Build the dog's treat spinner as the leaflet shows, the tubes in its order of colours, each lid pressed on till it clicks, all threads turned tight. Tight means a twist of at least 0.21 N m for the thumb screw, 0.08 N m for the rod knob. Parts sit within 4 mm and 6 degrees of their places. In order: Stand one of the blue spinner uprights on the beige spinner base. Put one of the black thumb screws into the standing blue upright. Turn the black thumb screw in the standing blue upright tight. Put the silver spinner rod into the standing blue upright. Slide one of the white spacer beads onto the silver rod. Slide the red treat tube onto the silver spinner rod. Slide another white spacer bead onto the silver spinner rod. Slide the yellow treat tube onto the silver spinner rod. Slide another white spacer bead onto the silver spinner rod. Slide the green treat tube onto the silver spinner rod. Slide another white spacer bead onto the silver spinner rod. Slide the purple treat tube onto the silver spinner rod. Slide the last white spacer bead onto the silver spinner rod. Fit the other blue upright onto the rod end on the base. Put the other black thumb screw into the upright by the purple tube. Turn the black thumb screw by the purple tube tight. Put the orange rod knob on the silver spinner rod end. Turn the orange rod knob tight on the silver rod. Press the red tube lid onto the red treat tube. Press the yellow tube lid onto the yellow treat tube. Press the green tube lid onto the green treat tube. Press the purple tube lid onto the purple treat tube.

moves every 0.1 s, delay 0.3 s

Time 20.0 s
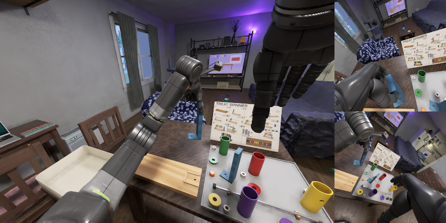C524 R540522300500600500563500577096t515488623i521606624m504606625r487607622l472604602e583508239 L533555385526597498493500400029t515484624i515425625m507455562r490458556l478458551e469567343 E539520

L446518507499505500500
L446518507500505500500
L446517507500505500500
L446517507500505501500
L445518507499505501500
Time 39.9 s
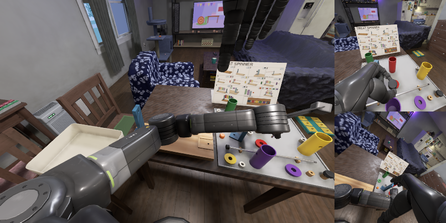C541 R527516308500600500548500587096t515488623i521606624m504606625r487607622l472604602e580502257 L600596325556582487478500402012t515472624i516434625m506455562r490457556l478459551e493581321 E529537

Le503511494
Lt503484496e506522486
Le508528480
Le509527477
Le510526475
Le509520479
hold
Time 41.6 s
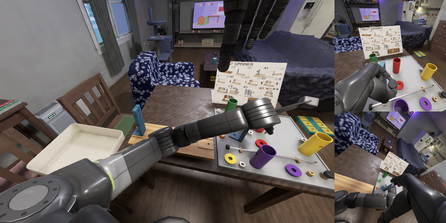C541 R527516308500600500548500587096t515488623i521606624m504606625r487607622l472604602e579502257 L592593330557582488479500402012t516472624i516435625m506455562r490457556l478459551e490592318 E529537

L450483531500498500500e461497514
L451484531500497500500e461496512
L450484531500497500500
L450483530500497501500
L450484530500498501500
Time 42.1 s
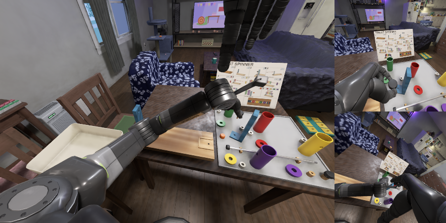C541 R527516308500600500548500587096t515488623i521606624m504606625r487607622l472604602e580502257 L568585346557582491484500401012t516472624i516435625m506455562r490457556l478459551e471591327 E529537

L449485526500498500500
L446487522500497500500
L444491512500497500500
L441496503500497501500e448499494
L442501493500497500500
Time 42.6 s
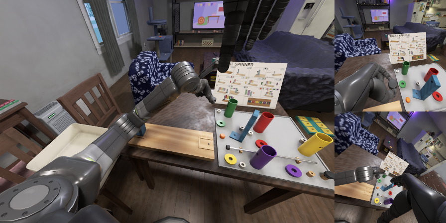C541 R527516308500600500548500587096t515488623i521606624m504606625r487607622l472604602e580502257 L543578361557582493488500401012t516472624i516435625m506455562r490457556l478459551e452589331 E529537

L442504486500497500500
L443506480500497500500
L443507479
L445508478500498501500e441498465
L445508479499498500500e443497458
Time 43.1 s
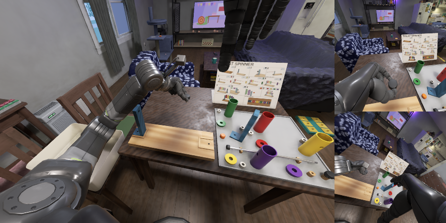C541 R527516308500600500548500587096t515488623i521606624m504606625r487607622l472604602e580502257 L515577362558581497494500400012t516472624i516435625m506455562r490457556l478459551e427590326 E529537

L448507479499498500500e449498455
L450506480500498501500e464510455
L451506481500498501500e480526454
L447507481500497500500e492538450
L444508480499497500500
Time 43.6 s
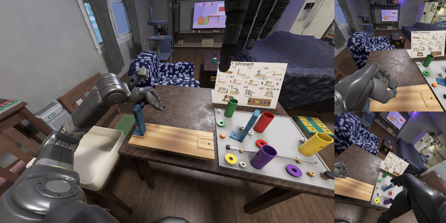C541 R527516308500600500548500587096t515488623i521606624m504606625r487607622l472604602e581502257 L487581353558581499498500400012t516472624i516435625m506455562r490457556l478459551e398589308 E529537

L443510479499497501500
L444514484499497501500
L447520492499496500500
L461530508499496500500
L480538525499496500500
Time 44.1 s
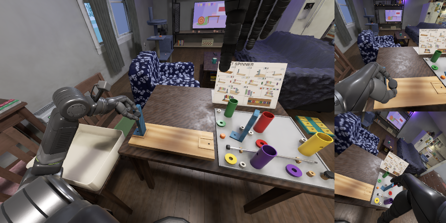C541 R527516308500600500548500587096t515488623i521606624m504606625r487607622l472604602e581502257 L461585344558582502502501400012t516472624i516435625m506455562r490457556l478459551e393605285 E529537

L499542538500496501500
L509542543500496501500
L514544541500497500500
L513546536500497499500
L509545524
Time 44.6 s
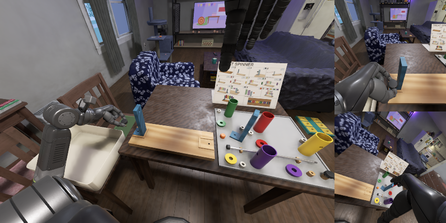C541 R527516308500600500549500587096t515488623i521606624m504606625r487607622l472604602e581502257 L445599350558581505508500400012t516472624i516435625m506455562r490457556l478459551e398615271 E529537

L504541511
L501528501
L500513498
L501502499
L501500500
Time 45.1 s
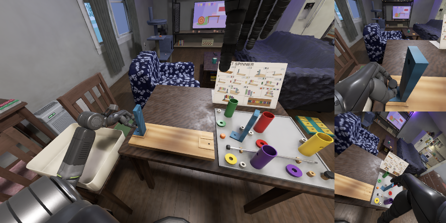C541 R527516308500600500548500587096t515488623i521606624m504606625r487607622l472604602e581502257 L450621365558581506511500401012t516472624i516435625m506455562r490457556l478459551e404620271 E529537

hold
hold
hold
hold
hold
L502499500
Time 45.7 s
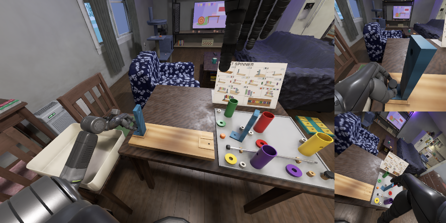C541 R527516308500600500548500587096t515488623i521606624m504606625r487607622l472604602e581502257 L450624364558581507511500401012t516472624i516435625m506455562r490457556l478459551e406621269 E529537

Lt501484495i502514496
hold
L501499499500500499500
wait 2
L501502499
L501506498
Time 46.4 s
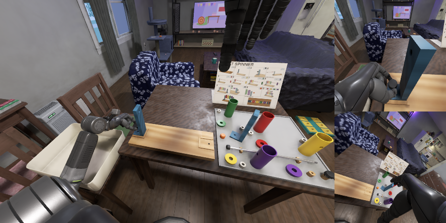C541 R527516308500600500548500587096t515488623i521606624m504606625r487607622l472604602e581502257 L450624364559581507511500401012t516472624i516434625m506455562r490457556l478459551e406621269 E529537

L501509498
L500509498
L500508499
L501507499
L501507500
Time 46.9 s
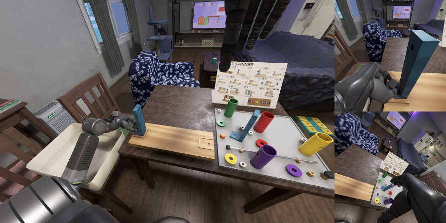C541 R527516308500600500548500587096t515488623i521606624m504606625r487607622l472604602e581502257 L450627364559581507511500401012t516472624i516434625m506455562r490457556l478459551e406622268 E529537

L501506500500501500500
L500503501500508500500
L500501502500516500500
L500501503500520500500
L500501503500521500500
